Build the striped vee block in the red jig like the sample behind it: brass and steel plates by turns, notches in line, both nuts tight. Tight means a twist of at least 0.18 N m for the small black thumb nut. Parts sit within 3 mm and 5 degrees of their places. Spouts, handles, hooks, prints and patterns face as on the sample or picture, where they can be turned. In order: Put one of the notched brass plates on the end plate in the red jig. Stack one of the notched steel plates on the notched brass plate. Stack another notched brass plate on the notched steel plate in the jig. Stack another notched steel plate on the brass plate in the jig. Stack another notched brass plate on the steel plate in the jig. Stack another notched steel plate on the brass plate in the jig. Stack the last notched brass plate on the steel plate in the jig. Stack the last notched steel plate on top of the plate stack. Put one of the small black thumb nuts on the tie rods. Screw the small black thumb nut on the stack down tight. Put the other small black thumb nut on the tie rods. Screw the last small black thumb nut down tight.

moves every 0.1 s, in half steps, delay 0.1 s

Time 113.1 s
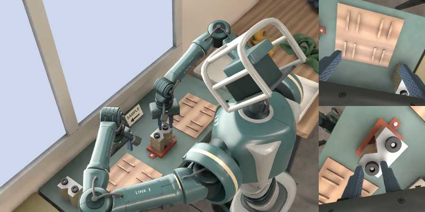C545 R496785502500600500405500468033e549705548 L454767448500600500439500421110e451719374

R500500500500388500500
R500500500500388500500e500510503
R500500500500394500500
R500500500500432500500
R500500500
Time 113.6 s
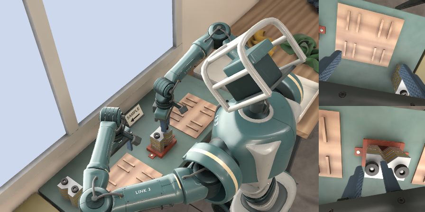C545 R496785502500600500484500401033e550708550 L454767448500600500439500421110e451718374

hold
R500500500500500500485
hold
hold
hold
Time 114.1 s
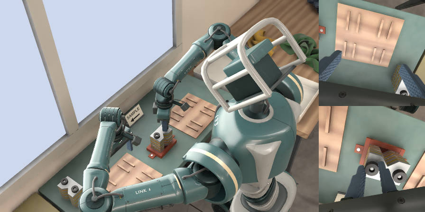C545 R496785502500600500489500401024e550708550 L454767448500600500439500421110e451718374

R500500500500508500500
R500500500500546500500
R500500500500588500494
R500500500500610500500e497484494
R500500500500612500500
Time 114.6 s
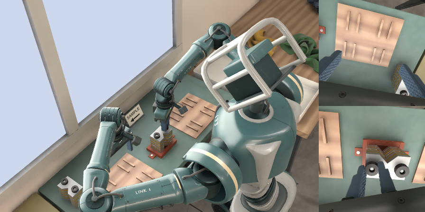C545 R496785502500600500457500410023e550708549 L454767448500600500439500421110e451719374

R500500500500612500500
R500500500500614500500
R500500500500614500500e499482493
R501500501500612500500
R501500501500612500500
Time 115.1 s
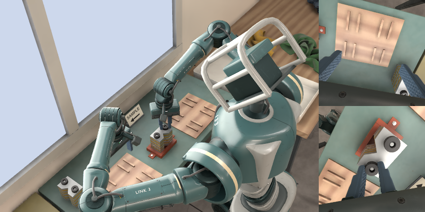C545 R496785502500600500400500491023e549704548 L454767448500600500439500421110e451719374

R501500501500614500500
R501500501500614500500e498482491
R501500501499614499500
R501500501499612499500
R503500500500612500500e496478487
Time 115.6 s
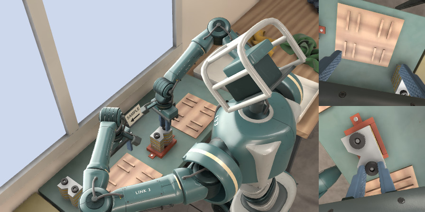C545 R495785502500600500442500582023e548700546 L454767448500600500439500421110e451719374

R503500500501614499500
R501500499501614499500
R501500499500614500500
R501500499500616500500e497476484
R500500500499618499500
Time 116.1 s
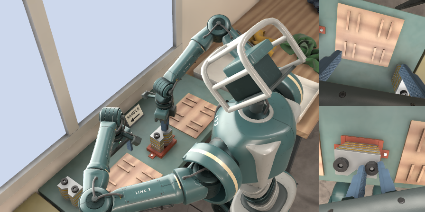C545 R496785502500600500539500592024e548695543 L454767448500600500439500421110e451719374

R499500501500618500500
R500500503500616500500
R501500501500606500500e494472476
R501500501500568500500
R501500499501528499500
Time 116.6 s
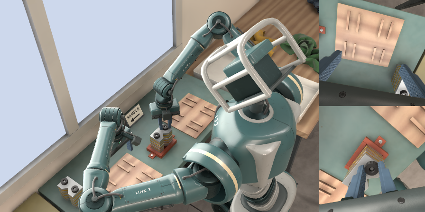C545 R495785502500600499599500514025e547688538 L454767448500600500439500421110e451719374

hold
hold
R501500501500502500513
hold
R500500500500500500500
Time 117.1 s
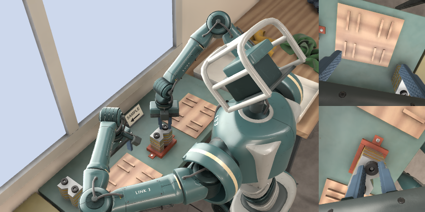C545 R496785502500600500600500502028e546687537 L454767448500600500439500421110e451719374

hold
R499498499
R500484500
R500466500
R500442500
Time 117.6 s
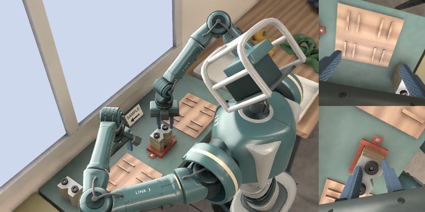C545 R496784502500600500600500502038e547686537 L454767448500600500439500421110e451719374

R500426500500500500540
R500434500500500500540
R500456500500500500540
R500478500500500500540
R500494500500500500540
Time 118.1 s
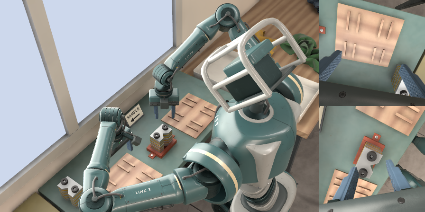C545 R496768502500600500600500502057e553680537 L454767448500600500439500421110e451719374

R500500500500500500540
R500500500500500500535
hold
hold
hold
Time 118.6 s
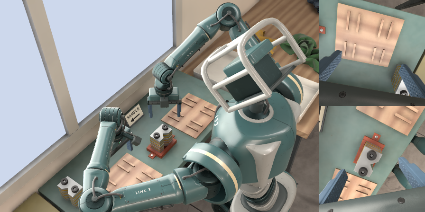C545 R496767502500600500600500502102e553679537 L454767448500600500439500421110e451719374

hold
hold
hold
hold
hold
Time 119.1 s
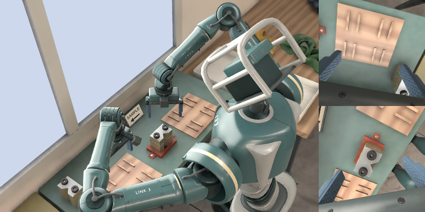C545 R496767502500600500600500501110e553679537 L454767448500600500439500421110e451719374

hold
hold
hold
hold
hold
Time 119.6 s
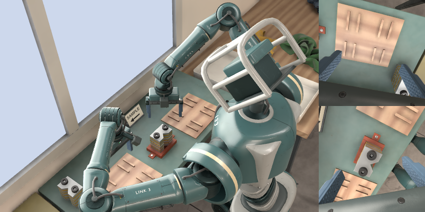C545 R496767502500600500600500501110e553679537 L454767448500600500439500421110e451719374

done
